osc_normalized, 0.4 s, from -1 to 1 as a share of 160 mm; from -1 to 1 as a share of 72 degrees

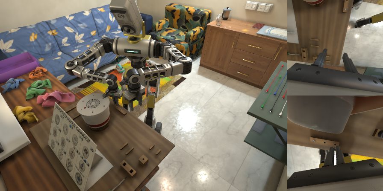R 319 -90 74, 0 0 -100, -11 -99 0, 7. L 480 120 244, 0 0 -100, -82 58 0, 51. Base. Camera 1123 347 927, -72 -20 -67, -24 97 -3

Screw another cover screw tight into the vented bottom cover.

[0.000, -0.003, 0.555, 0.000, -0.003, 0.096, 0.99, 0.000, 0.000, 0.000, 0.000, 0.000, 0.000, 0.08, 0.000, 0.000, 0.000]
